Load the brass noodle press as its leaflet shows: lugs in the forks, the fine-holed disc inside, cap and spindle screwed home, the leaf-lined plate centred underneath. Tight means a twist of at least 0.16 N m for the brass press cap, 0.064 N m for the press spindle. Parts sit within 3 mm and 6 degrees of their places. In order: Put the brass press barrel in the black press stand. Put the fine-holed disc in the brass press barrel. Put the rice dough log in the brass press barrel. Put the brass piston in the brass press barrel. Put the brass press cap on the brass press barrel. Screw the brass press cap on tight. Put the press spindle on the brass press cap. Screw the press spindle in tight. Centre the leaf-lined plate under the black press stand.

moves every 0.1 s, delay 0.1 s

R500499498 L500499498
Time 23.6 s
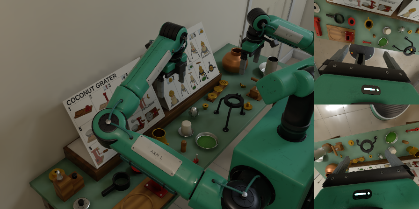C539 R599699552501600500436500424110e682684560 L515686496500600499565501576110e470669426

B501496497
B502485489
B504471478
B505459469
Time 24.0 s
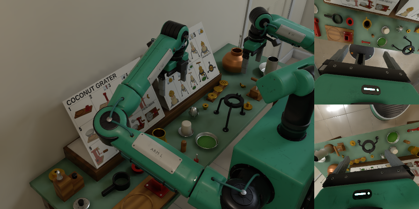C539 R606698556501600500433501426110e690684563 L521686504501600500567500574110e474669436

B506450461
R503500501 B507443457
B507440454
L501499499 B507442456
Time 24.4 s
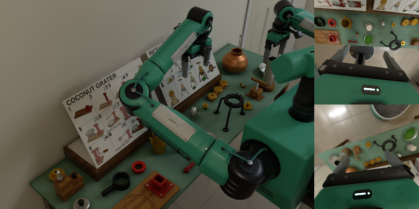C539 R639699576501600499424500435110e722684571 L548686535500600499576501565110e492669472

B506448460
B505457466
B504470476
B503483487
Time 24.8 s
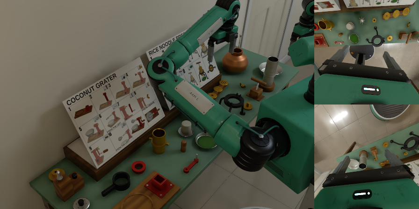C539 R667699588500600499418500443110e748684574 L572686556499600499582501557110e509669499

hold
hold
hold
hold
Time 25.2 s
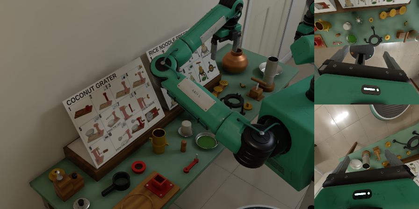C539 R668698588501600500418500443110e750684574 L572686557500600499583500556110e510669501

hold
hold
hold
hold
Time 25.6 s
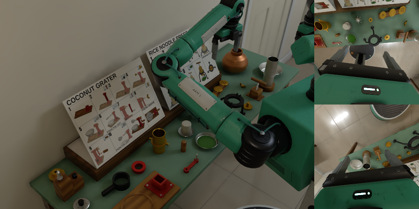C539 R669699589501600499418500443110e750684574 L573686558500600499583501556110e511669501

hold
hold
L491507492500502500500e490495488
L481515485500504500494e479490474
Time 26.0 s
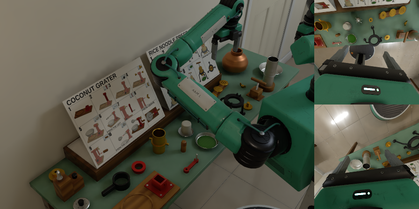C539 R669699589501600499418500443110e750684574 L572687557500600499583501555110e509668499

L471522478501506500500e472488463
L467526475501507500494e471488457
L465528474500507500500e473489454
L465528474500507500493e474502458
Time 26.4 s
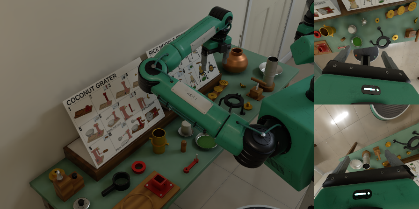C539 R668699589501600499418500443110e750684574 L558699547500600500588501547098e497663481

L465528473500507500500e475515463
L465529473500507500494e477522465
L465530474500507500500e479524464
L466530474500507500493e482523463
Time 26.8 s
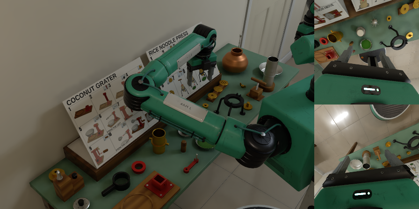C539 R668699589501600499418500443110e750684574 L543712536500600500593500537085e486671464

L466529474500507500500
L466529474500507500500
L465530474500508500500
L465530474500508501500
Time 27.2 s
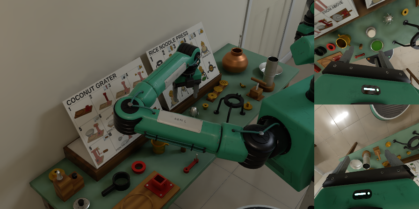C539 R668699589501600499418500443110e750684574 L528725525500600500596500527078e480681446

L465530473500507501500
L466529473500507500500e497515460
L466530474500507500500e499511460
L467529475500507501500
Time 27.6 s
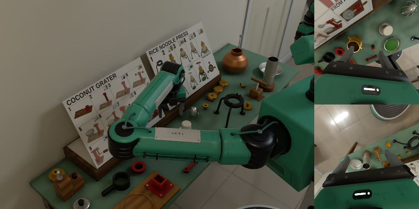C539 R668699589501600499418500443110e750684574 L513738514500600500599500516078e478688428

L474526480500505501500
L481522485
L490513492
L497503497500500500500
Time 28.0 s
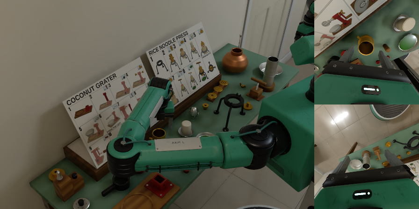C539 R668699589501600499418500443110e750684574 L505748508500600500599500511078e479692418

hold
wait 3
L501499499
hold
L501499499
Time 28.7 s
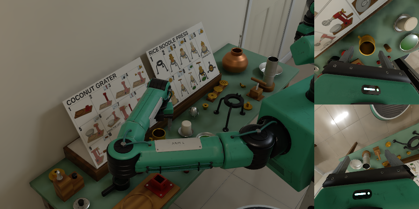C539 R668699589501600499418500443110e750684574 L505748508500600500599500511078e479692418

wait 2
L501510499
L501521500500501500500
L501524500
L500520499
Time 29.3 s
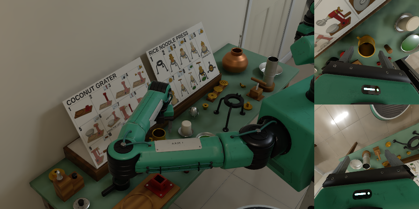C539 R668699589501600499418500443110e750684574 L505754508500600500599500510078e479694419

L500512499
hold
hold
L500499499500500500469
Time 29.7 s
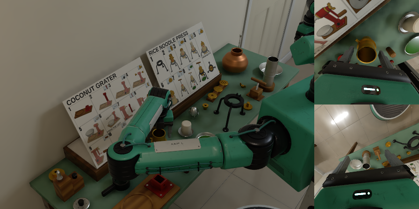C539 R668699589501600499418500443110e750684574 L505758508500600500599500510078e479695419

hold
hold
hold
hold
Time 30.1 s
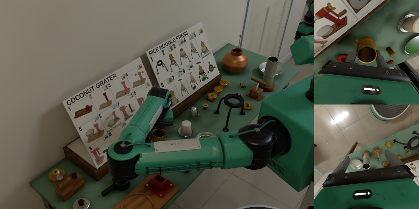C539 R668699589501600499418500443110e750684574 L505758508500600500599500510056e479695419

hold
L501493499
L501486499500499500500
L504476501500496500500
L509470504500491500500
L522472514501487500500e498490522
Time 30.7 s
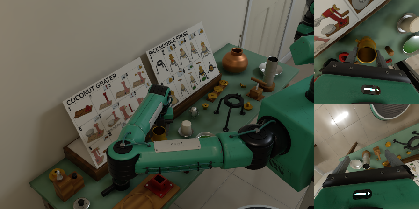C539 R668699589501600499418500443110e750684574 L506752508500600500599500515056e479693420

L535477524501484500500e498488538
L541479530500483500500
L539478530500483500500
L538475529500483500500
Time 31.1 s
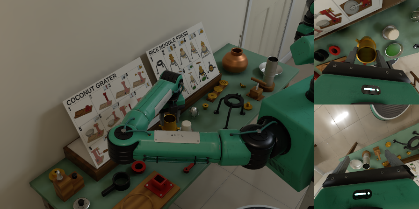C539 R668699589501600499418500443110e750684574 L520742519500600499593500538056e478688439

L538474528501483500500
L538473528501483500500e510484547
L537473528501482499500e514482547
L537473528500482499500e517481547
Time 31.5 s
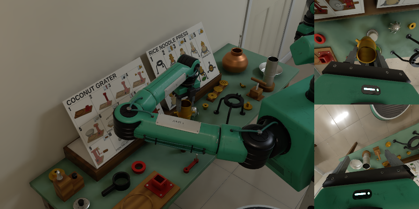C539 R668699589501600499418500443110e750684574 L536732531500600500579500561056e483682459

L537473527500483500500e518482544
L539474526501483500500e521482543
L541475525501483500500e524482542
L542478524501483500500e526482540
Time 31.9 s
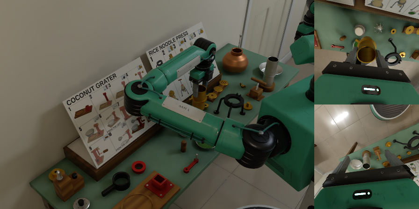C539 R668699589501600499418500443110e750684574 L553721544500600500561501579056e492674478

L543482523501483500500e529483539
L546489521501483499500e531487538
L548495519501482499500e533489537
L547505515500482500500
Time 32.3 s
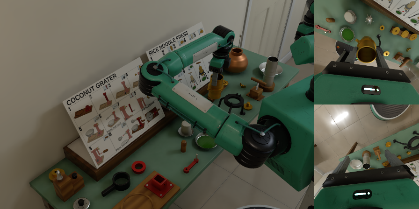C539 R668699589501600499418500443110e750684574 L575716555500600500535500594056e505667495

L545513511500484500500
L537517507501489499500
L527515503501494499500
L514508500
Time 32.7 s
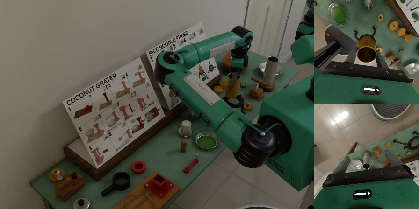C539 R669699589501600499418500443110e750684574 L590722559500600500518500598056e516668506

hold
hold
hold
hold
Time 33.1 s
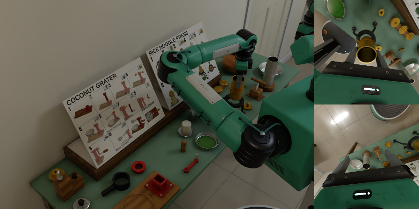C539 R668699589501600499418500443110e750684574 L593723559500600500518500598056e516669506

hold
hold
L499498498
hold
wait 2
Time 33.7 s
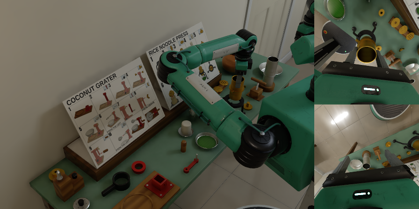C539 R668699589501600499418500443110e750684574 L592724559500600500518500598056e516669506

L498503497500501500500
L497509496500502499500
L497512496
L498511497
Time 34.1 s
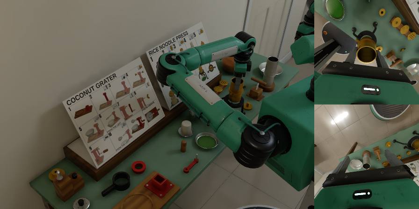C539 R668699589501600499418500443110e750684574 L592728559501600500519500598056e515672506

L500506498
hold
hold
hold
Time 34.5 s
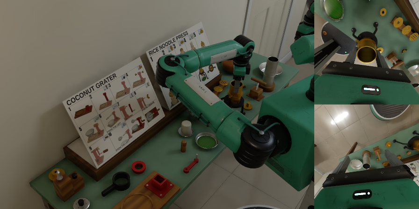C539 R668699589501600499418500443110e750684574 L592730558501600500519500598056e514673506

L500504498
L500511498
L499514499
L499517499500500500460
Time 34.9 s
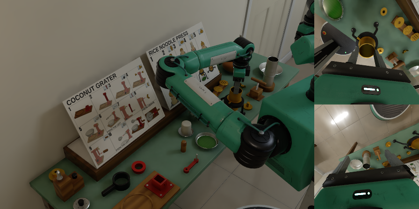C539 R668699589501600499418500443110e750684574 L592733559501600500519500598047e514675506

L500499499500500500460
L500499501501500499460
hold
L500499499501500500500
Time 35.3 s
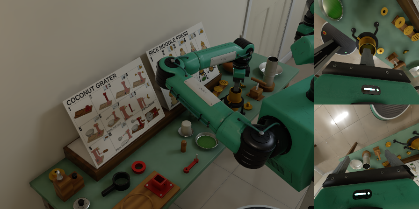C539 R668699589501600499418500443110e750684574 L592733559502600500519500598000e514675506

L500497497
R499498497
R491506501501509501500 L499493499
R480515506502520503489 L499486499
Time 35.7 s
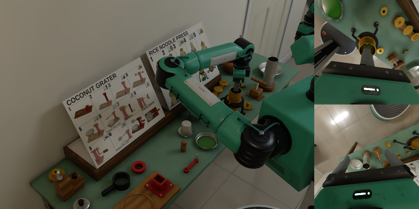C539 R667700589500600500415500448110e750684575 L592732558501600500519499598000e514674506

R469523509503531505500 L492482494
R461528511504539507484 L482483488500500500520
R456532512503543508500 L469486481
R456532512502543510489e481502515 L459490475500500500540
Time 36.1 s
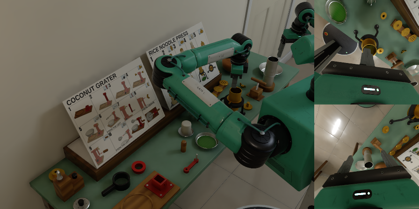C539 R651712594493600506400493499089e743684580 L584725554501600500519499598020e508671500

R456533513501544511500e480501515 L454494472
R456533513501544512490 L453497471500500500520
R457534513500543513500 L453500471
R458534513499542514489 L454501472499500501504
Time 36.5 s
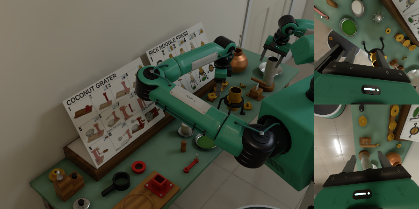C539 R633727600484598515423478560068e733686587 L564724542501600501519499598060e494673481

R457533513497542515500 L453502472e476504454
R457533513496542515500 L453503472
R457532513496541516500e469513515 L454502471500500501500
R456532513495542517500 L453502471
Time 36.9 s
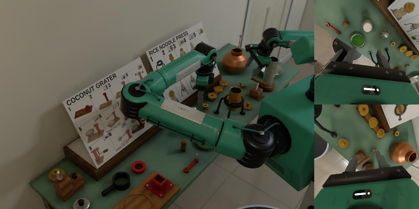C539 R614742607475594523478472593057e721691594 L544726531501600501520499598064e484676460

R456532513494541518500 L459501475
R456532514493540519500 L468499480
R457531514492539520500 L482498488
R457531514491538520500e465529506
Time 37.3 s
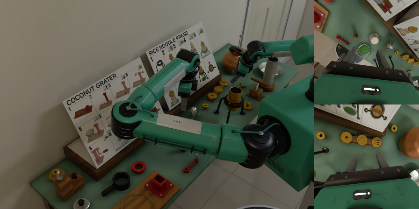C539 R595756613467589531542485590057e706702599 L530726522500600501520499598064e480679444

R464529512493529516500e469524504
R474524509496517510500 L501499500
R486514504499507505500
R496504500500502502500
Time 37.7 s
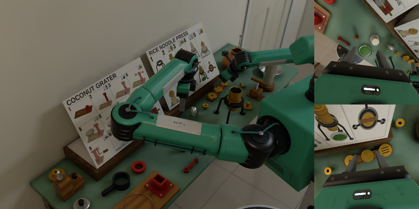C539 R583767617462586534568500574057e697710600 L530726522500600500520500598064e480679444

hold
hold
R500499500
hold
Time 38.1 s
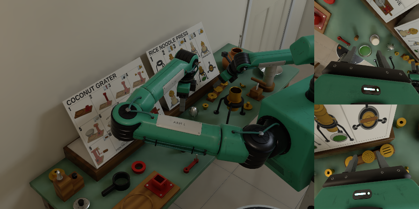C539 R583767617462586535568500574057e697710600 L530726522500600500520500598064e480679444

hold
R500498499 L501500500
hold
hold
hold
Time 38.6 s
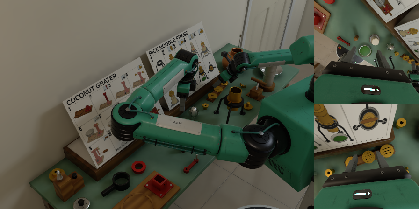C539 R583766617462586535568500574057e696710600 L530726522500600500520500598064e480679445

R502506500
R502514501
R502517501
R501515500
